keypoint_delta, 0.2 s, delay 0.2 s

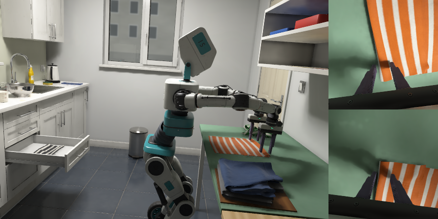R 654 528 1511, -6 100 0, -100 -6 5, 44. L 665 529 1752, -6 100 0, -100 -6 5, 42. Base. Camera 1353, 1 20 98, 100 -7 0

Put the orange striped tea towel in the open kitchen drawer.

R500511500500499499500500499 L500510501500501499500500499 B500500500
